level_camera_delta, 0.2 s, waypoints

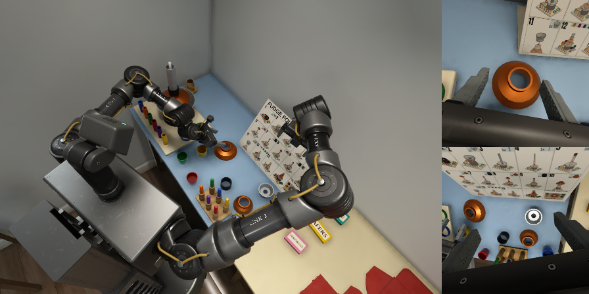R 306 779 534, -3 97 23, 77 17 -61, 110. L 33 1012 719, 65 69 32, 44 0 -90, 76. Base. Camera 1867, 3 83 55, 100 -4 0

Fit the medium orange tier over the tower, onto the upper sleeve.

R500500500 L517517492500504499500 B500500500
